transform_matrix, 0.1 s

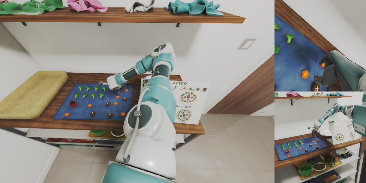R 337 -554 63, -4 -1 -100, 18 -98 0, 25, tips 15 19 124, 15 75 125, 6 44 74, -10 41 66, -21 39 60. Base. Head -76 48. Camera 70 -83 643, 16 -65 -75, -97 -24 0
matrix: 0.983 0.178 -0.044 0.337 0.178 -0.984 -0.012 -0.554 -0.046 0.004 -0.999 0.063; gripper: 0.025; thumb: 0.015 0.019 0.124; index: 0.015 0.075 0.125; middle: 0.006 0.044 0.074; ring: -0.010 0.041 0.066; little: -0.021 0.039 0.060
base: 0.000 0.000 0.000
head: -1.325 0.837

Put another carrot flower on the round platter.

matrix: 0.957 0.288 -0.019 0.357 0.288 -0.958 -0.008 -0.529 -0.020 0.002 -1.000 0.054; thumb: 0.015 0.020 0.124; index: 0.015 0.074 0.125; little: -0.021 0.040 0.059
